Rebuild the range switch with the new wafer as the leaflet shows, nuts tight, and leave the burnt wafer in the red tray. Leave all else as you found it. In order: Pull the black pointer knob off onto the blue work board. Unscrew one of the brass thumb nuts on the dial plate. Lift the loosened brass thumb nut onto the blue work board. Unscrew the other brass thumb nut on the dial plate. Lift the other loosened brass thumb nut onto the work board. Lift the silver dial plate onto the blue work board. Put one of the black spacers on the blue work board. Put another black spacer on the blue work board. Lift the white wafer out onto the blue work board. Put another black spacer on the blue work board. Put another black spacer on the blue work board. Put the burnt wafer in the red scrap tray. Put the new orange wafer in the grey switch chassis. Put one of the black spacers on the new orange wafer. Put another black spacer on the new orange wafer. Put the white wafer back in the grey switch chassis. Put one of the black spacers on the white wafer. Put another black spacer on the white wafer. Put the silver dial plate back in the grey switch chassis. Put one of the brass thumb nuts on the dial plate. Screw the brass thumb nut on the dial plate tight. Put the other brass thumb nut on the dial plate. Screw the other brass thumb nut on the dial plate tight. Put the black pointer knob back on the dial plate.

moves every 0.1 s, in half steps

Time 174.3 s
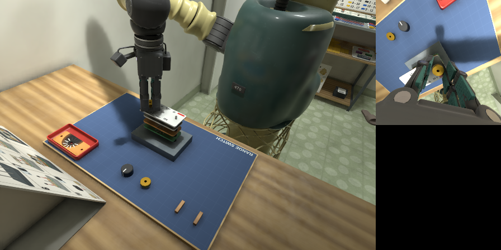C540 R482588378500600500482500598032e427524485

R502500499500398500500
R501500498500396500500e484538489
R500500500500396500500
R500502500500396500500e486536490
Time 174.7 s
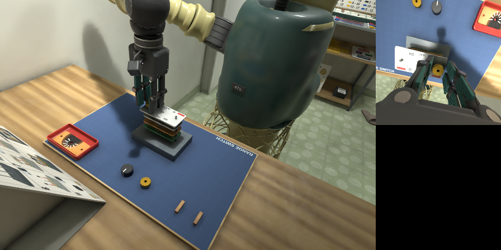C540 R482588378500600500417500556032e424532483

R502500501499424502500
R502500499500466500467
hold
R500500500
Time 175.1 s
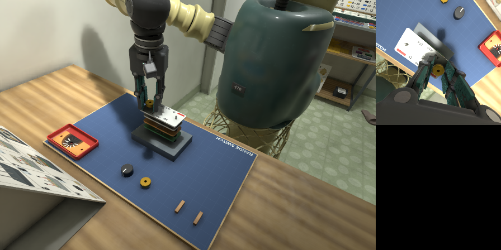C540 R482588378500600500401500514023e423535482

hold
hold
R500500500500528500500e504492501
R500500500500570500500e507482506
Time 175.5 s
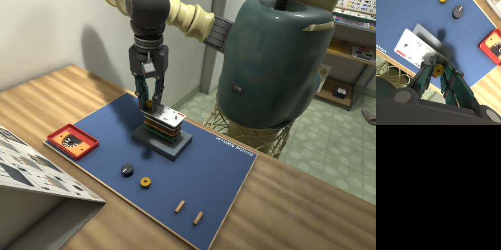C540 R482588378500600500403500523022e423535483

R500500500500598500500
R500500500500604500500e515466506
R500500500500604500500
R500500500500604500500e514466508
